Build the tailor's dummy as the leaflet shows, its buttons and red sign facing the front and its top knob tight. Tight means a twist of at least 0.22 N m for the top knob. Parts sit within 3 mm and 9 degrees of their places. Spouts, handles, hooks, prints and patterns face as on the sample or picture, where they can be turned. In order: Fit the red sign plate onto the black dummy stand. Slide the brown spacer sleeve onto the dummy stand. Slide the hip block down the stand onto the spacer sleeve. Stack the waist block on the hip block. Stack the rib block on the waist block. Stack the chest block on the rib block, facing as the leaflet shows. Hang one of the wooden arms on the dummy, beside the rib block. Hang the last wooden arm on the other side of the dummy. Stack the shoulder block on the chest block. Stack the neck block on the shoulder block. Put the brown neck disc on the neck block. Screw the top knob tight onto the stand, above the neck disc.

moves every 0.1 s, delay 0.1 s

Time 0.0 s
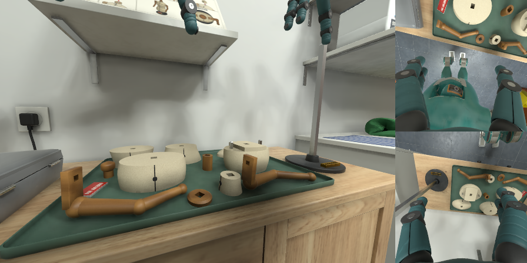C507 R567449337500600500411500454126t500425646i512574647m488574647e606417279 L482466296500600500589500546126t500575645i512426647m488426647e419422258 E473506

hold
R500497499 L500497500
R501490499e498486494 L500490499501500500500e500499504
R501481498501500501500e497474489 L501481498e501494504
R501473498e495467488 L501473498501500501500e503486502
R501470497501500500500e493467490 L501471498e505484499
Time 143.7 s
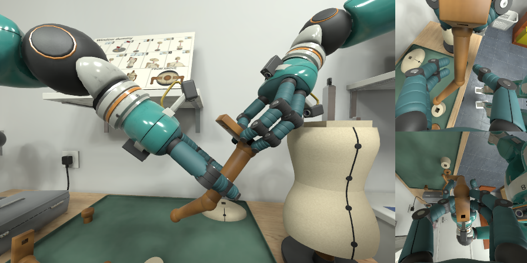C502 R519504305438577484523498403022t500482644i512522646m488521646e616444273 L508519301575564517522499402043t500531646i512471647m488470647e397476259 E488502

L481486495500498501500
L471484493500495503500e480479479
L462484491499490505500
L456486488497484508500
L453489486495479511500
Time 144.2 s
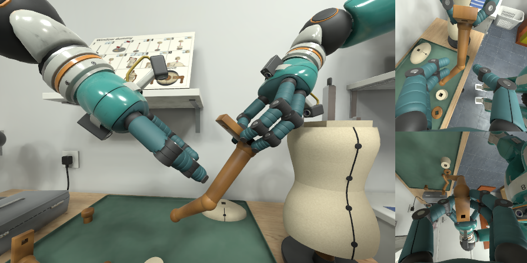C502 R519504305438577484523498403022t500482644i512522646m488521646e616444273 L496512298571567523530500405043t500531646i512471647m488470647e388467249 E488502

Rt500528486i500475490m500475490 L452490485493476512500
L452489484492474512500
L453487483491473512500
L453485482489473511500e495475472
L454486480488472510500
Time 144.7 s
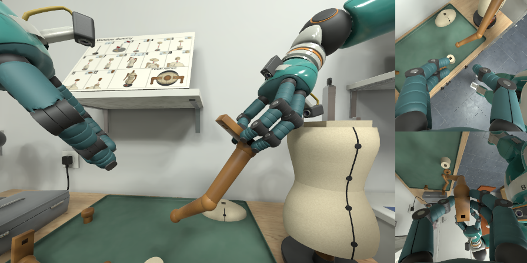C502 R519504305438577484523498403022t500482644i512522646m488521646e616444273 L467506289537584539572500431043t500531646i512471647m488470647e379450228 E488502

L455489479487472509500
L456492476485472508500
L456495474484472506500
L456497472485473505500
L456498471486475503500e493500471
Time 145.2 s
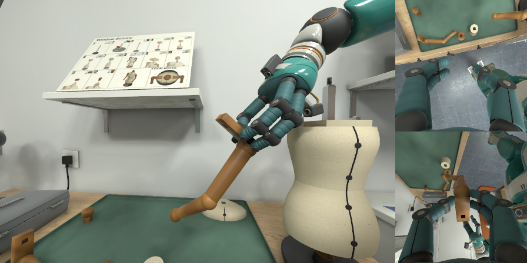C502 R519504305438577484523498403022t500482644i512522646m488521646e617444273 L444501277510595529596499471043t500531646i512471647m488470647e377445218 E488502

L457497470488478502500e492501465
L457496469489482501500
L457495469490485500500
L458494469492486500500
L463494472493488500500
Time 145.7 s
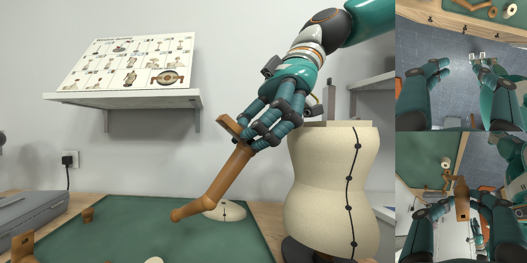C502 R519504305438577484523498403022t500482644i512522646m488521646e616444273 L421499261500600509600500509043t500531646i512471647m488470647e373448198 E488502

L469495476494491499500
L478497483496494499500
L487498490497496500500
R501498497 L494499496
R503495493
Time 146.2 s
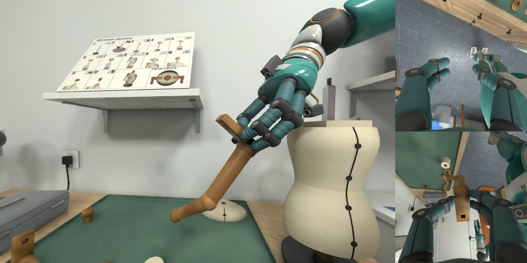C502 R519504305438577484523498403022t500482644i512522646m488521646e617444273 L406497249500600500597500525043t500531646i512471647m488470647e373452183 E488502

R507490487
R510486481
R512482474
R514479469
R514480471
